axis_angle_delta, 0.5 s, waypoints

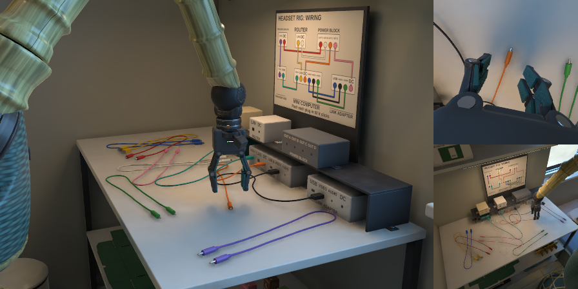R 656 -138 61, 0 -2 -100, -87 50 -1, 66. Camera -18 -1038 464, 56 79 -26, 82 -58 -1

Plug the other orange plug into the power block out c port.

position: 0.0 0.0 -2.0; rotation: 0.74 -0.15 0.66 0.3; gripper: 2.6
